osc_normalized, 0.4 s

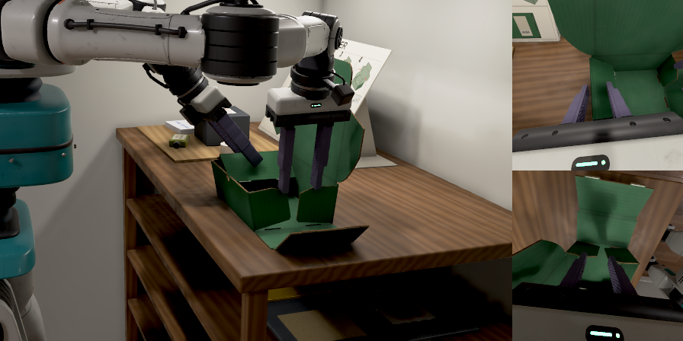R 495 -160 83, 4 22 -97, -100 0 -4, 48. L 477 41 76, 64 -7 -76, 4 -99 13, 40. Base. Camera 21 -1213 430, 34 90 -27, 94 -34 3

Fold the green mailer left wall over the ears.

[0.000, 0.000, 0.000, 0.000, 0.000, 0.000, 0.21, 0.041, -0.017, -0.106, 0.022, 0.056, -0.012, 0.44, 0.000, 0.000, 0.000]
